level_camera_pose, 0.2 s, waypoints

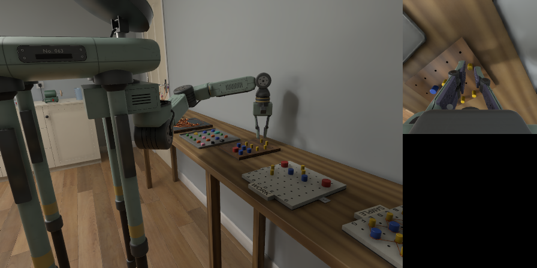R 269 326 1088, 0 100 0, 98 0 -19, 18. Base. Camera 383, -1 28 96, 100 4 0
R567582522500600500598500481018 B500500500

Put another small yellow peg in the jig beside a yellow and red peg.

R567584522499600500598500481018
